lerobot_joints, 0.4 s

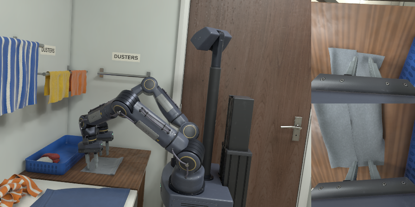R joints -6 45 -2 82 -20 65 -74, 519 -182 33, -14 0 -99, 99 0 -14, 28. L joints -10 57 18 72 -32 72 130, 521 27 32, -14 0 -99, 99 0 -14, 28. Torso joints 420. Base. Camera 131 1373 552, 8 -99 -13, -99 -9 8
{"right_j1.pos": -6.3, "right_j2.pos": 44.9, "right_j3.pos": -2.4, "right_j4.pos": 81.7, "right_j5.pos": -19.5, "right_j6.pos": 64.6, "right_j7.pos": -74.2, "right_grip.pos": 25, "left_j1.pos": -10.3, "left_j2.pos": 56.8, "left_j3.pos": 18.4, "left_j4.pos": 72.5, "left_j5.pos": -31.8, "left_j6.pos": 71.9, "left_j7.pos": 129.7, "left_grip.pos": 25, "t1.pos": 420.0, "forward.pos": 0.0, "left.pos": 0.0, "turn_left.pos": 0.0}

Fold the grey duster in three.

{"right_j1.pos": -6.2, "right_j2.pos": 45.9, "right_j3.pos": -2.7, "right_j4.pos": 80.5, "right_j5.pos": -21.1, "right_j6.pos": 58.6, "right_j7.pos": -73.9, "right_grip.pos": 25, "left_j1.pos": -11.7, "left_j2.pos": 58.0, "left_j3.pos": 16.5, "left_j4.pos": 70.3, "left_j5.pos": -34.9, "left_j6.pos": 67.1, "left_j7.pos": 130.1, "left_grip.pos": 25, "t1.pos": 420.0, "forward.pos": -0.1, "left.pos": -0.1, "turn_left.pos": 0.0}
